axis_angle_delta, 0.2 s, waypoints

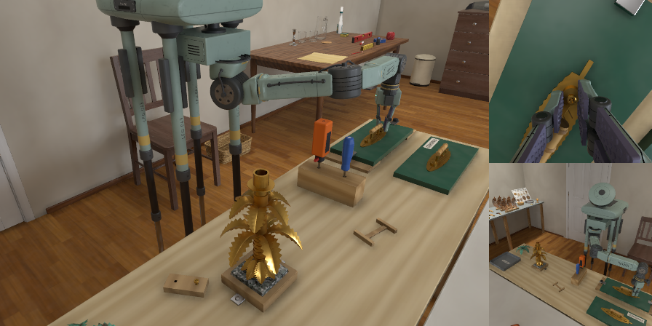R 559 516 822, 0 0 -100, 87 49 0, 16. Base. Camera 1016 -814 1367, -59 65 -48, 75 67 -1

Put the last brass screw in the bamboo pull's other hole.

position: 0.0 0.0 0.9
